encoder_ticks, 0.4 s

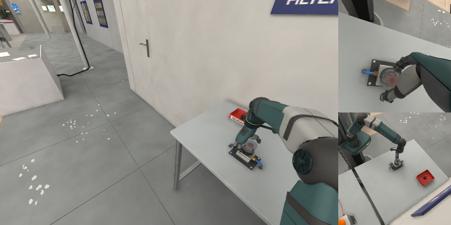R joints -12 27 86 67 -114, 585 71 91, 35 -49 -80, -46 65 -60, 77, tips 15 1 125, 21 93 125, 4 93 125. Torso joints 511. Base. Camera 16 216 626, 69 39 -61, 49 -87 0
1915,2355,3025,2812,755,77,15,1,125,21,93,125,4,93,125,511,0,0,2048

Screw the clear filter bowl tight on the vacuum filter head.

1937,2298,3116,2776,139,77,15,1,125,21,93,125,4,94,125,510,0,0,2048
